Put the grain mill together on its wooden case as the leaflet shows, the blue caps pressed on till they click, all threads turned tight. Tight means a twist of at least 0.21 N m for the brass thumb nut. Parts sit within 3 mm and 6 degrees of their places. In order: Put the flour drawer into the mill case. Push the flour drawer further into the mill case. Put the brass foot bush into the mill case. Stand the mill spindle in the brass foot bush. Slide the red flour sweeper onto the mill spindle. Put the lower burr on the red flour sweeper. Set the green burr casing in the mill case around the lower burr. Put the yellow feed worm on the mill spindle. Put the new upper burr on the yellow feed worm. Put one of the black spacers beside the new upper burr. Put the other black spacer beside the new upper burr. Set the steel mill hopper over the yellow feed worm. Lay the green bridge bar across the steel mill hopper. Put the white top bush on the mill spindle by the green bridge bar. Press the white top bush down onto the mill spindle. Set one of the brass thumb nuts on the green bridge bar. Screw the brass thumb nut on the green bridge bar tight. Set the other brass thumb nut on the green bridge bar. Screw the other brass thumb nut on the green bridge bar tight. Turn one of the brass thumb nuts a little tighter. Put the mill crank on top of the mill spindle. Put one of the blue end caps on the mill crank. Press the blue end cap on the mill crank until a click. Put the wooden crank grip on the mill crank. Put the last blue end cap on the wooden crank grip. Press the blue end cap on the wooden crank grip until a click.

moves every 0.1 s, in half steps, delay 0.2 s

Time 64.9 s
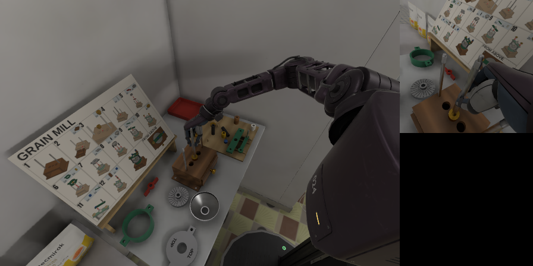C548 R488642364496591459400497503002t513528605i513548606m505538553r491536547l482535543e577586388

R499510497
R501510498
R501510498
R501510498
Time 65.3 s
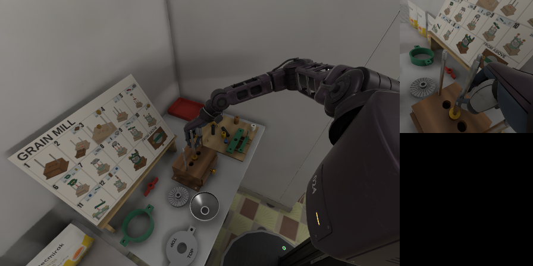C548 R488644363496591459400497503002t513528605i513548606m505538553r491536547l482535543e576587388

R499506497
Rt501510497i502490496
hold
hold
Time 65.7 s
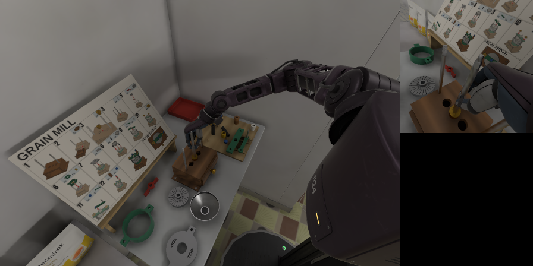C548 R488646364496591459400497503002t513528605i513548606m505538553r491536547l482535543e576588387

hold
hold
hold
R499500497
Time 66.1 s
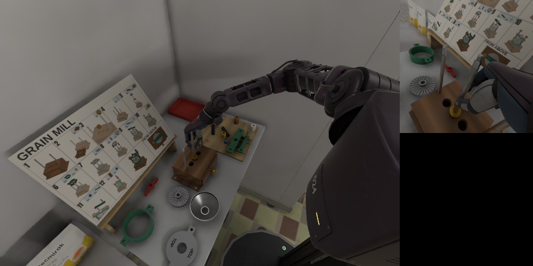C548 R488646364496591459400497503002t513528605i514548606m505538553r491536547l482535543e576588387

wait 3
R500500496t500505498i500495498
Rt500501500i500499500
Rt500498500i500502500
Rt500496500i500504500
R501498498t500492500i500510500m500500502r500500501l500500501
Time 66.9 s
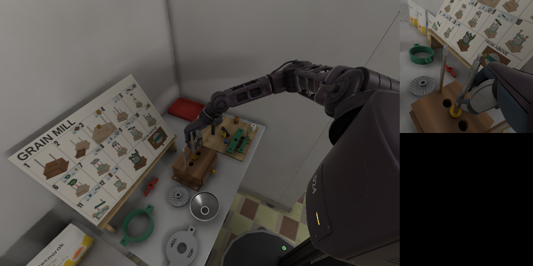C548 R487647363496591459400497503003t513527605i513548606m505538553r491536547l482535543e576588387

R500494500i499509500m500498503r500499503l500499503
R500482504t500497500i499505500m500499506r500497504
R501470510m500500505r500498505l501499504
R502456517m500500505r500499503l500500503
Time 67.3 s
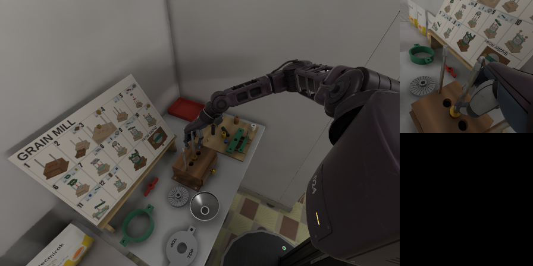C548 R488646364496591459400497503014t513520605i513558606m505537555r492535549l482534545e576588387

R502446522m500500504
R502446522r500500502l500500501
R502454517l500500501
R500472509
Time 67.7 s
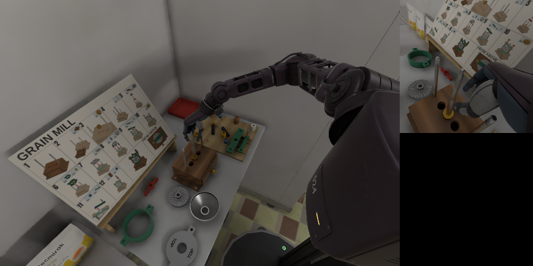C548 R488637367496591459400497503014t513521605i513558606m505536561r492534552l481534548e577583389

Rr500500502
Rl501500501
hold
hold
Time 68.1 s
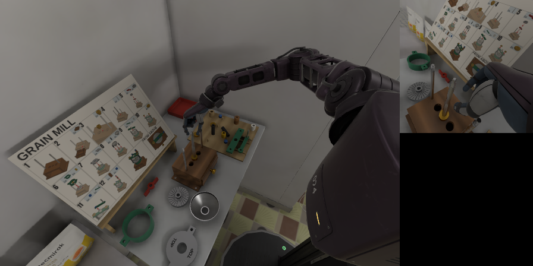C548 R488633369496591459400497503014t513521605i513558606m505537562r492534555l481534549e578580390

Rt500514499i505513500m499497504r500498494l500498496
Rt504531491i505515500m499501509
Ri504515500m499505511
R501498498i502509499m500506511
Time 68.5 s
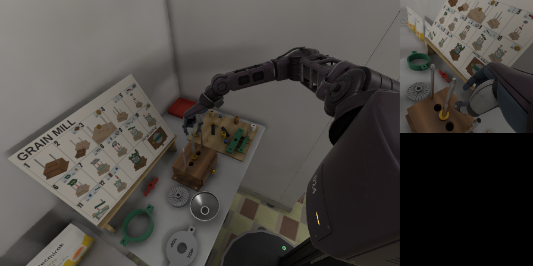C548 R488633369496591459400497503010t513527604i515564606m505535564r492533553l482533547e578580390

Rm500507511
Rm500509510
R499500497m500510510
Rm500511509
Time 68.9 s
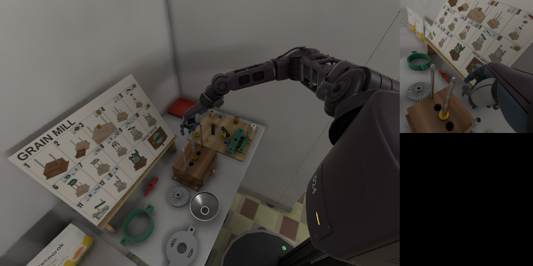C548 R488633369496591459400497503000t517551596i518576605m504542579r492532550l482532545e578580390

Rm499512508
Rm499512507
Rm499509506
Rm500506505
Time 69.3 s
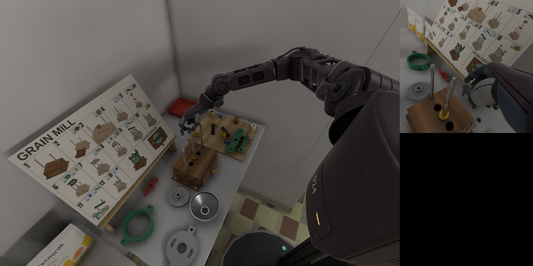C548 R488633369496591459400497503002t517551596i518577605m504556590r492532550l482532545e578580390

Rm500505505
R485498494503502499500m500505504
R458496486504504500500m500505504
R426498469508510502500m500505504
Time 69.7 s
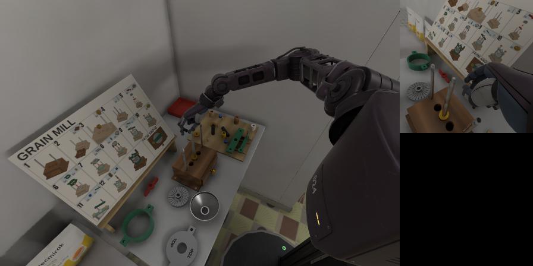C548 R488633369496591459400497503006t517552596i518577605m504565597r492532550l482532545e578580390

R405502445514516503500m500504504
R402510421522524505500m500505503
R414520398530534507500m500505503
R437538386533538511500m500505502
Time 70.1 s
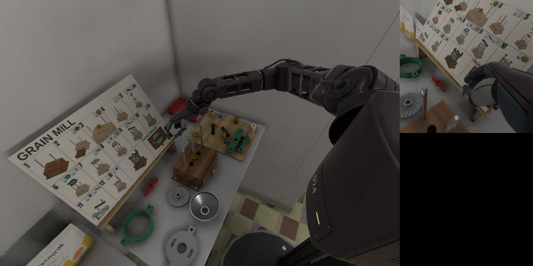C548 R473633363492594466401495510010t517551596i518577605m503571602r492532550l482532545e568588387

R465558385533538514500
R490584394531530515500
R506606414528520515500
R509622446525514516500
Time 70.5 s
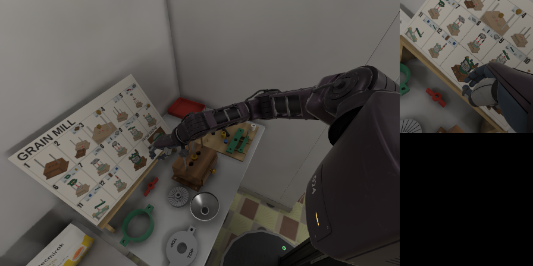C548 R462640345482597487405486529012t517551596i518577605m503576605r492532550l482532545e553606373

R498628483527514517500e518556421
R476614519528516515500
R452590551529520514500
R445566559526520512500
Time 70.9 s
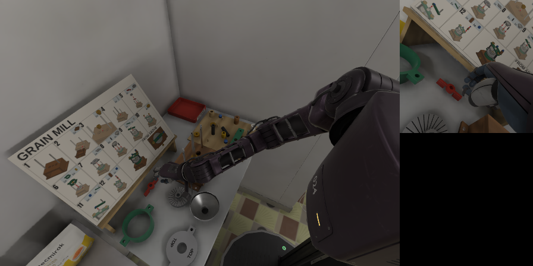C548 R461665335470595509413468538012t517551596i518577605m503577605r492532550l482532545e555622355

R458550548518516510500
R478534527509508505500
R493516512
hold
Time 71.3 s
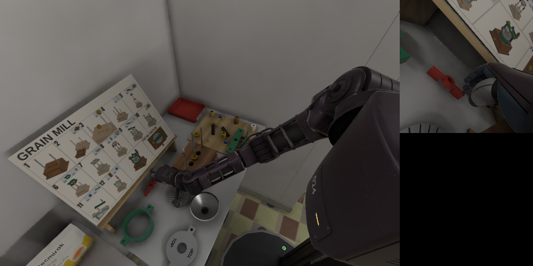C548 R452677345465590526420457542012t517551596i518577605m503577605r492532550l482532545e548625344

hold
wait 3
R500500500
R499500502
hold
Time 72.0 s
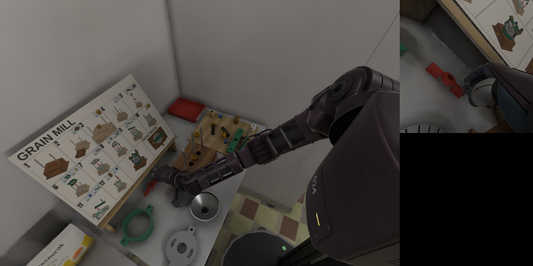C548 R452679346465590527420456542012t517551596i518577605m503577605r492532550l482532545e547625343

hold
R501498498
hold
R501500498
R501508494
R500516491
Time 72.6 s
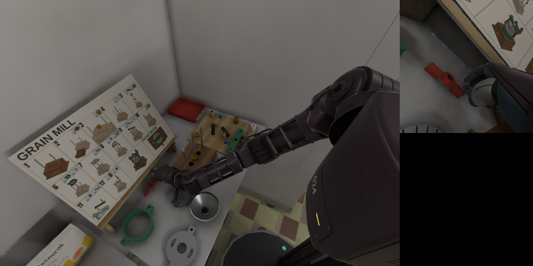C548 R452679346465590527420456542012t517551596i518577605m503577605r492532550l482532545e547625343

R500520491
R500520496
hold
hold
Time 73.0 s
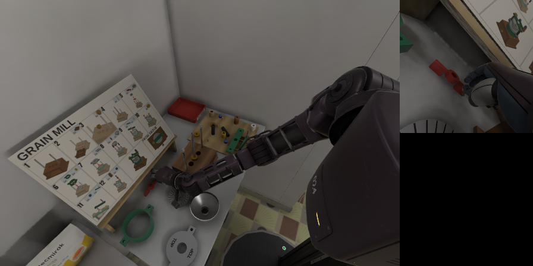C548 R452681345465590527420456542012t517551596i518577605m503577605r492532550l482532545e546625341

hold
Rt500501499i500493500m500494500
Ri500488500m500490500
hold
hold
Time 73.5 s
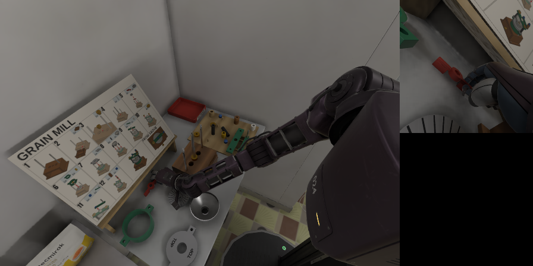C548 R452683345465590527420456542011t517552596i518575605m503576605r492532550l482532545e545625340

Rt500501499i500493500
Rt500503499i500491500m500498501
Rt500504498i499489500m500497501
Rt500505497i499489499m500499500
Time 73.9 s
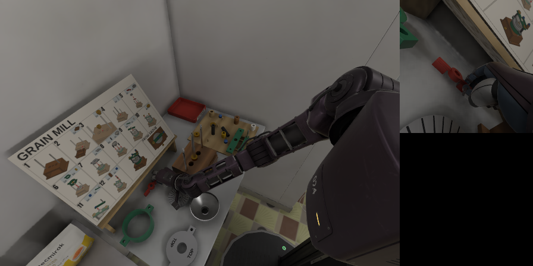C548 R452683345465590527421456542003t517552595i518567605m503568605r492532550l482532545e545625340

Rt500506496i499488498
Rt500507495i499489497m500500499
hold
hold
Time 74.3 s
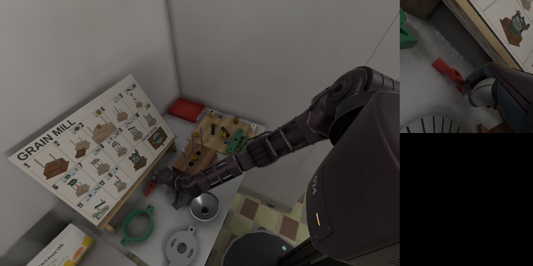C548 R452683345465590527421456542001t516552596i517565606m503567605r492532550l482532545e545625340

hold
R499500497
hold
R499500497
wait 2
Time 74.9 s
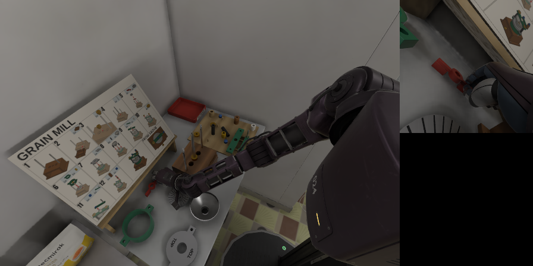C548 R452683345465590527421456542001t516552595i517565605m503568605r492532550l482532545e545625340

R504486489
R512468479
R529442468505500498500e535504524
R545422463508498498500
R539396467507496499500
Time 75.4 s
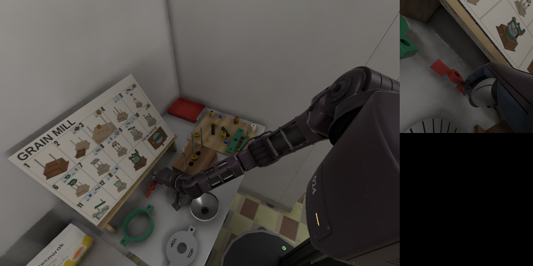C548 R452680343465590527421456542001t515552595i517565605m503568605r492532550l482532545e547626341

R523378479503494504500
R506368497499492506500e511480547
R503366515495492509500e504472559
R516372534495494509500e511464568
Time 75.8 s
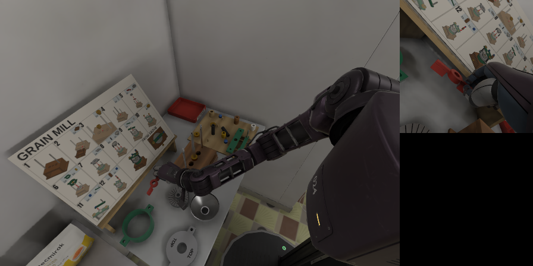C548 R460658337463588529420454538001t515552595i517565605m503568605r492532550l482532545e554626347

R537384550496496507500
R560402561496498503500
R582420568498500499500
R596438571500504496500
